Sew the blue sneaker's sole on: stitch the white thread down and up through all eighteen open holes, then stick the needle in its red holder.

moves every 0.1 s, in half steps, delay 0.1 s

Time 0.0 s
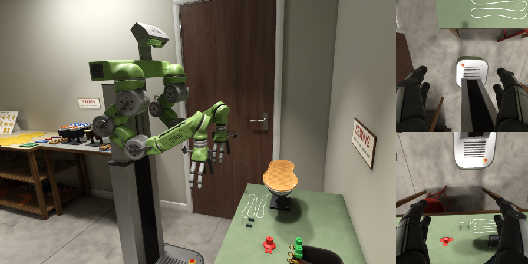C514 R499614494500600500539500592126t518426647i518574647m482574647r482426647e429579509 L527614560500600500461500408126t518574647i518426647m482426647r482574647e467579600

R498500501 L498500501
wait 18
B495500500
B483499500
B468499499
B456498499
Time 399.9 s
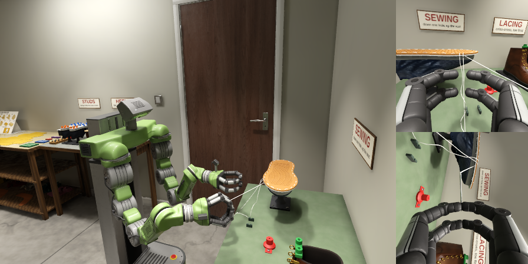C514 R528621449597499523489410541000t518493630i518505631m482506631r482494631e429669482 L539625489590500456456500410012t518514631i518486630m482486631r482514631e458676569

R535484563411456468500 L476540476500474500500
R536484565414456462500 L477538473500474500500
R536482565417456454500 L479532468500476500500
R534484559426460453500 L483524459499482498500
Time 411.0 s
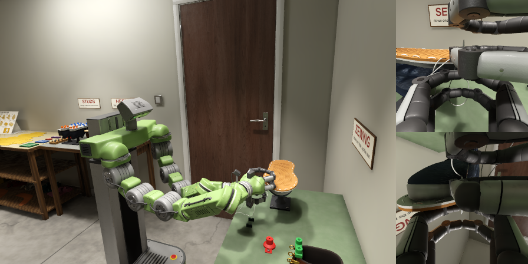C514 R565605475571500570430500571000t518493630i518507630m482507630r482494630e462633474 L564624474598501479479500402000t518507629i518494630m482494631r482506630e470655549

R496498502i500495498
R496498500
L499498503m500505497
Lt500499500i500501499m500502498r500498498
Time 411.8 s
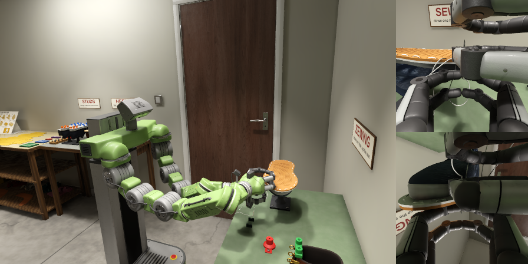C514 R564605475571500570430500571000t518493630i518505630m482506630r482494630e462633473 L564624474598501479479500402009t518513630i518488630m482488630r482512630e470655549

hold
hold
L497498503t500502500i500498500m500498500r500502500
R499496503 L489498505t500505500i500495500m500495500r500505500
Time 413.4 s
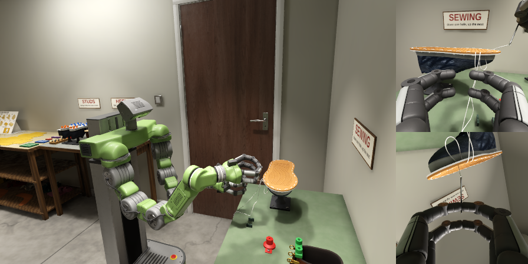C514 R548591459600500508493450586000t518493630i518505630m482506630r482494630e447652483 L548624494598501478478500402021t518519630i518481631m482481631r482519631e460671562

R428494443565588492500e484538562 Le502496499
R428494445561586483500 L496498502502500499500
R431492446555580475500 L496496500504502498500
R435488449540566477500 L493490494512508497500
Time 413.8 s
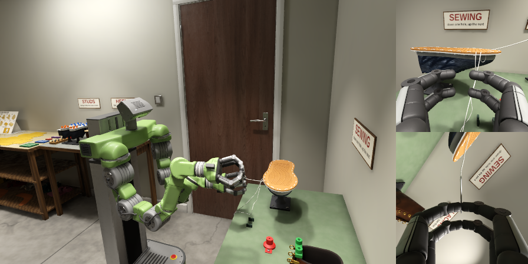C514 R533590446589499455526420553000t518493630i518505630m482506630r482494630e445658495 L548624494598501478478501402021t518519630i518481631m482481631r482519631e460671562

R438482456526550484500 L491484489523514494500
R440478459513534490500 L488478483533518489500
R439472458506524495500 L484476479540522486500
R430462448504516498500 L482474475543524483500
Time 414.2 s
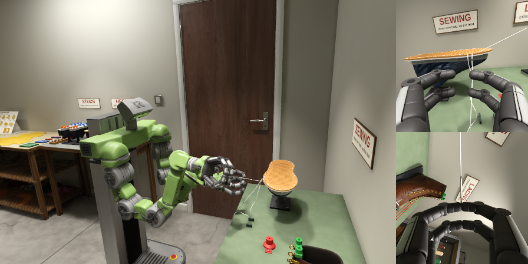C514 R519586435570499428529409529000t518493630i518505630m482506630r482494630e446655495 L546620490595500468469521407021t518519630i518481631m482481631r482519631e460670563

R419454438502510499500 L482472475542526481500
R410448429 L483472477542526481500
R406444424 L483472477540524477500
R404442421 L482472475539524475500
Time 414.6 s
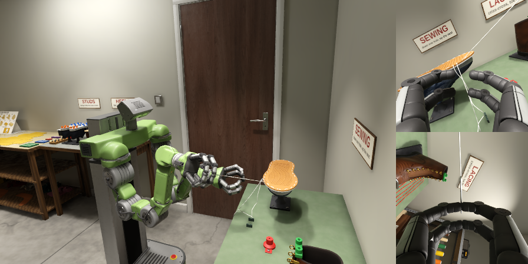C514 R502576421565500424530408526000t518493630i518505630m482506630r482494630e439647483 L542614484587500451458553426021t518519630i518481631m482481631r482519631e461667564

R404442421e450452424 L482472475538526474500
R402440422e471474456 L485472476538526472500e517492494
R401440424e436446433 L486472478535524471500e514498492
R402442422 L487474475532524470500
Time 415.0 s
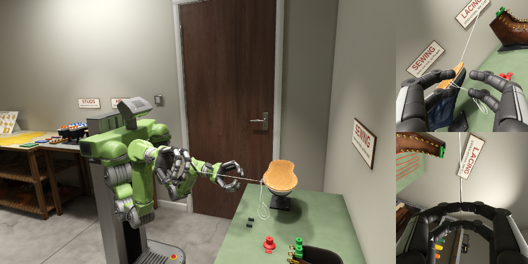C514 R479563401565500424531408526000t518493630i518505630m482506630r482494630e427636468 L538609477576500435462581456021t518519630i518481631m482481631r482519631e464665563

R402440422 L487472473531524471500
R402442422 L498480468524518476500
R403442423 L513484461516512482500
R409446427 L527492454
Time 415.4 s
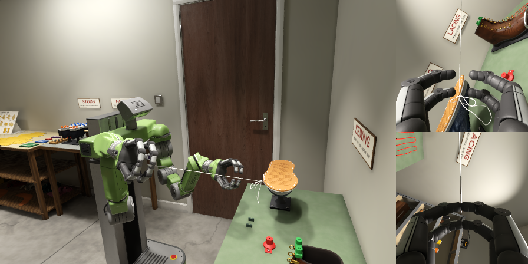C514 R461552385565500424531409526000t518493630i518505630m482506630r482494630e411622457 L537604470567500426472593475021t518519630i518481631m482481631r482519631e468660561

R417452435 L537498450503502497500
R432458448 L535500457
R447466461 L527498468
R462474474 L518498481
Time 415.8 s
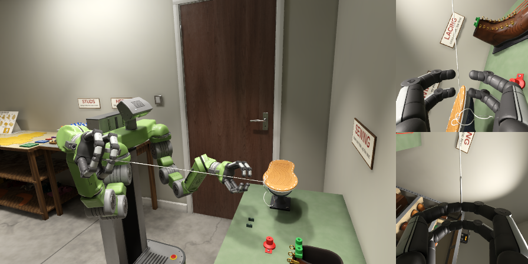C514 R443542370565501424531408526000t518493630i518505630m482506630r482494630e400611451 L545604459566500424474594478021t518519630i518481631m482481631r482519631e472654556

R472482482 L507498492
R482488489 L502498499
R489492494
R493494499
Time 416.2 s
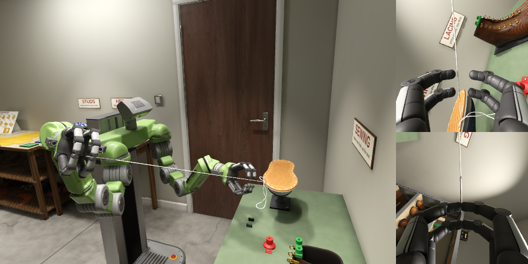C514 R439539367565500424531409526000t518493630i518505630m482506630r482494630e397607450 L546604457565500424474594478021t518519630i518481631m482481631r482519631e473653555

hold
hold
hold
hold
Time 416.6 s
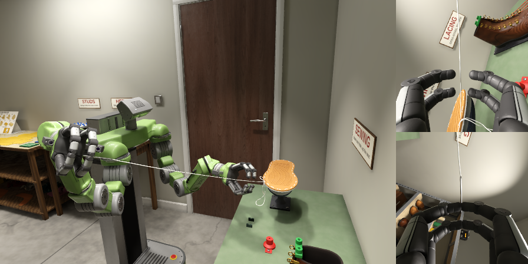C514 R438539367565500424531409526000t518493630i518505630m482506630r482494630e397607450 L546604457565500424474594478021t518519630i518481631m482481631r482519631e473653555

hold
R502496504
hold
R500498504
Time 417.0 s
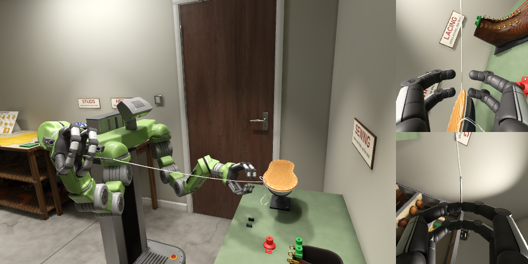C514 R439539367565500424531408526000t518493630i518505630m482506630r482494630e397607450 L546604457565500424474594478021t518519630i518481631m482481631r482519631e473653555

hold
hold
hold
hold
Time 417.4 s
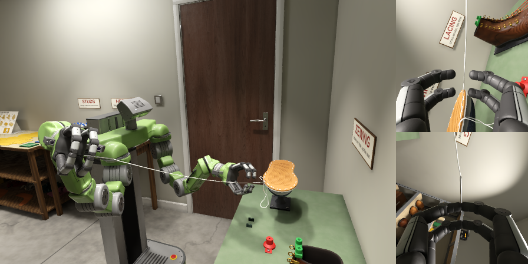C514 R439539367565500424531408526000t518493630i518505630m482506630r482494630e397607450 L546604457565500424474594478021t518519630i518481631m482481631r482519631e473653555

hold
hold
hold
hold
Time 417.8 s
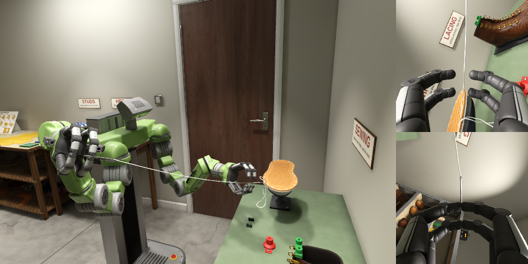C514 R439539367565500424531408526000t518493630i518505630m482506630r482494630e397607450 L546604457565500424474594478021t518519630i518481631m482481631r482519631e473653555

hold
hold
hold
hold
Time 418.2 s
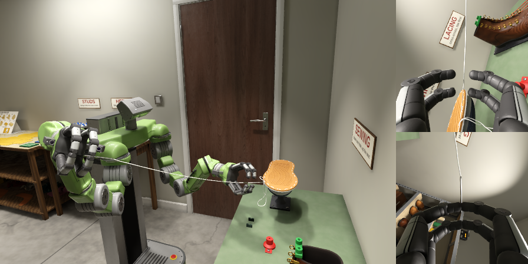C514 R439539367565500424531408526000t518493630i518505630m482506630r482494630e397607450 L546604457565500424474594478021t518519630i518481631m482481631r482519631e473653555

hold
hold
hold
hold
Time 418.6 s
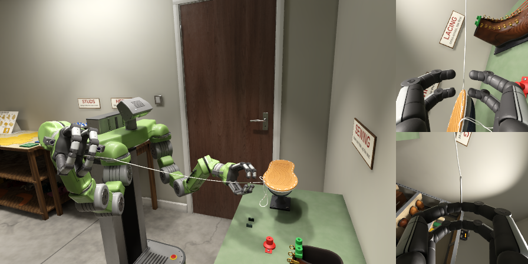C514 R439539367565500424531408526000t518493630i518505630m482506630r482494630e397607450 L546604457565500424474594478021t518519630i518481631m482481631r482519631e473653555

hold
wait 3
Lt500494500i500504500m500504500r500496500
Lt500493500i500505500m500505500r500495500
Li500505500m500505500r500495500
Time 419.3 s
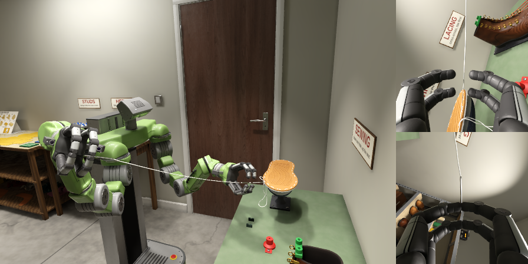C514 R439539367565500424531408526000t518493630i518505630m482506630r482494630e397607450 L546604457565500424474594478016t518516631i518483631m482483631r482517631e473653555

Lt500497500i500505500m500505500r500495500
Lt500498500i500505500m500505500r500495500
Lt500498500i500505500m500505500r500495500
Lt500497500i500505500m500505500r500495500
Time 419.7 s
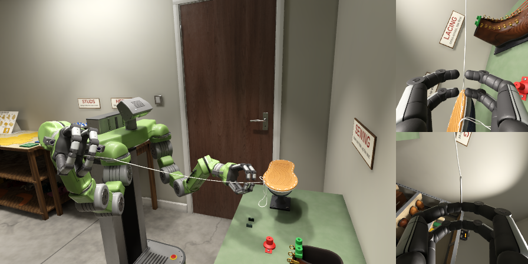C514 R439539367565500424531408526000t518493630i518505630m482506630r482494630e397607450 L546604457565500424474594478006t518511631i518489631m482489631r482511631e473653555

Lt500496500i500505500m500505500r500495500
Lt500496500i500505500m500505500r500495500
Lt500496500
Lt500499499i500503498m500503498r500497498
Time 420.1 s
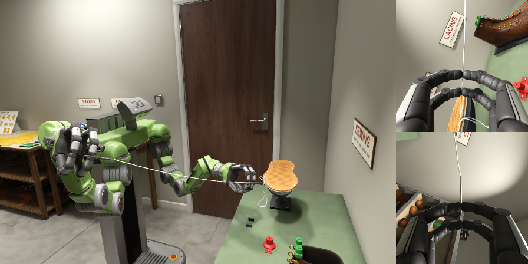C514 R439539367565500424531408526000t518493630i518505630m482506630r482494630e397607450 L546604457565500424474594478000t518507631i518494632m482494632r482506632e473653555

Lt500497498i500507496m500507496r500493496
R502500508
R512506521504496494500 L500498504498500501500t500496498i500507496
R526516538511492486500 L500492509492500506500
R545530565521488479500 L499476518478502514500
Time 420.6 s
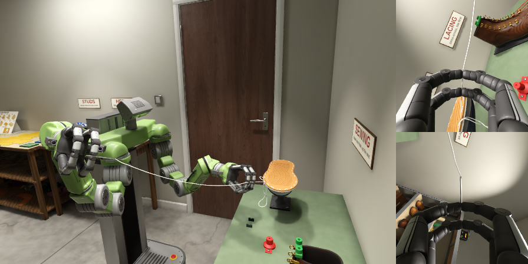C514 R441540369566500425527407525000t518493630i518505630m482506630r482494630e399610451 L546604457566500424474594477000t518507631i518495631m482494631r482506631e473653555

R562542586527486472500 L501456530460504527500
R571548597532482470500 L503434545440506541500
R575552602536480468500 L505418555426508549500
R574550605539480469500t500503498i500497499r500505498 L503416560422512551500
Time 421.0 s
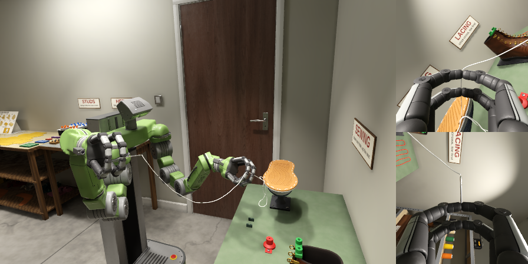C514 R457551390575500434502400503000t518493630i518505630m482506630r482494630e405623459 L547591466564486425448565444000t518507631i518495631m482494631r482506631e475653558

R575552602538480472500 L504412566425512548500
R575552602539480471500 L510412575434510539500
R575552602540480473500 L513412582443508530500
R576552604541478475500 L514412588452504524500
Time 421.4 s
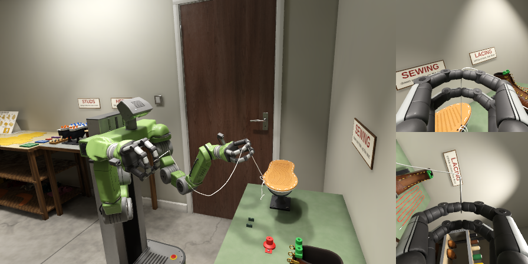C514 R473563412583500445482405473000t518493630i518505630m482506630r482494630e413636471 L549571481565469431431514429000t518507631i518495631m482494631r482506631e478652561

R576552604542478476500 L512412589458502519500
R575554602543480478500 L508410584463500515500
R575552602543480478500 L503414573472500511500
R575552602544480480500 L495420557485500507500
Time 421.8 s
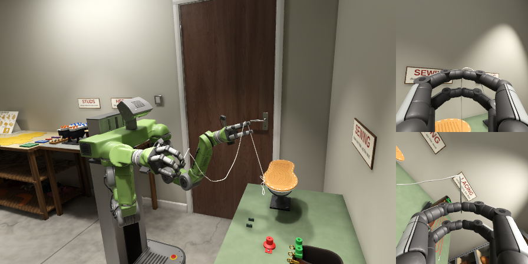C514 R488573431589500455473420446000t518493630i518505630m482506630r482494630e419647484 L551555497568461439430488430000t518507631i518495631m482494631r482506631e482645564

R574552600544480482500 L489426543495500503500
R574552600545480484500 L486430537
R575552602544478486500e506520532 L485436533498500501500e518456496
R575552602544478486500 L486438531
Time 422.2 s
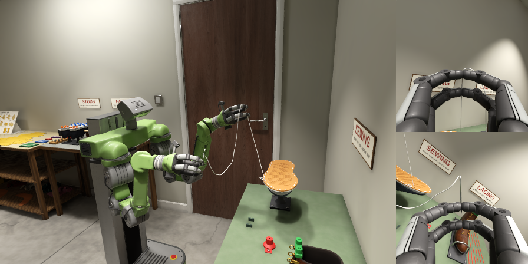C514 R506586456596500471475450417000t518493630i518505630m482506630r482494630e422655497 L549538507569459440430483431000t518507631i518495631m482494631r482506631e485635564

R575554602547482487500 L487438528
R574552600546482490500 L486438531
R571550597544480491500 L486438531
R561546584539482493500 L485440529
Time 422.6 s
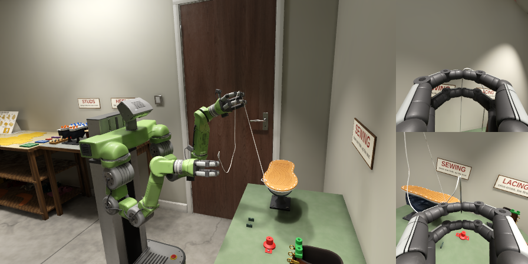C514 R523598477599500484484484403000t518493630i518505630m482506630r482494630e423662507 L546524513569459440430483431000t518507631i518495631m482494631r482506631e488624564

R548534566531486495500 L486444526
R530520541519492498500 L487450524
R512508521509496500500 L489460520
R502502508 L491472515
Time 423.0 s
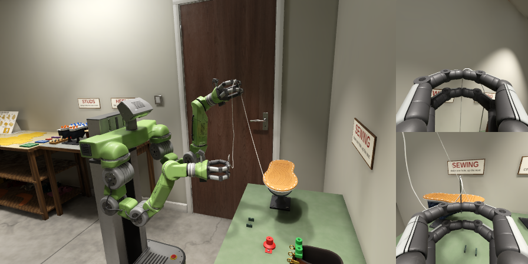C514 R530603487599500490490499401000t518493630i518505630m482506630r482494630e424664511 L544515517569459440430483431000t518507631i518495631m482494631r482506631e488615565

R499500503500498500500 L492478512
L494484511499500498500
R496496502 L492488510
hold
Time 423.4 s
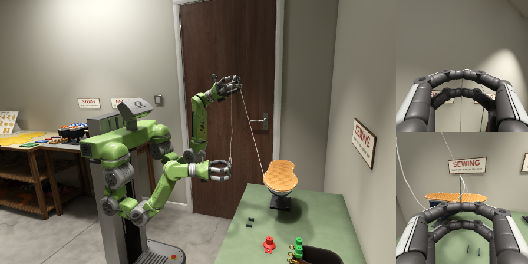C514 R530603487600500491491500400000t518493630i518505630m482506630r482494630e424664511 L544513518569460440430483431000t518507631i518495631m482494631r482506631e489613566

hold
hold
hold
R495498504
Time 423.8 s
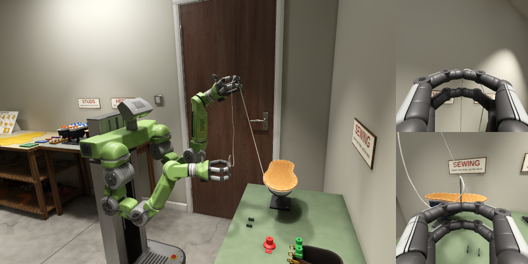C514 R530603487600500491491500400000t518493630i518505630m482506630r482494630e424664511 L544513518569460440430483431000t518507631i518495631m482495631r482506631e489613566

Rt500503498i500495497
hold
hold
hold
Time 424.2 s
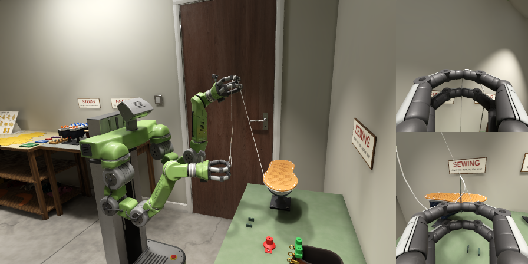C514 R530603487600500491491500400000t518493630i518505630m482506630r482494630e424664511 L544513518569460440430483431000t518507631i518495631m482495631r482506631e489613566

hold
hold
hold
hold
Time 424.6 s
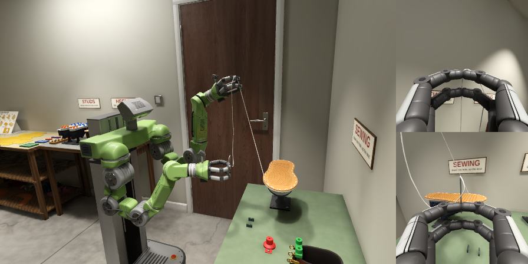C514 R530603487600500491491500400000t518493630i518505630m482506630r482494630e424664511 L544513518569460440430483431000t518507631i518495631m482495631r482506631e489613566

hold
hold
hold
hold
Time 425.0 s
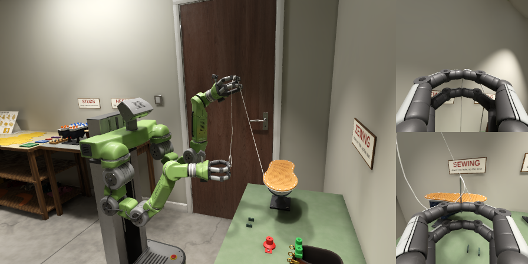C514 R530603487600500491491500400000t518493630i518505630m482506630r482494630e424664511 L544513518569460440430483431000t518507631i518495631m482495631r482506631e489613566

hold
hold
hold
L490508518505500502500
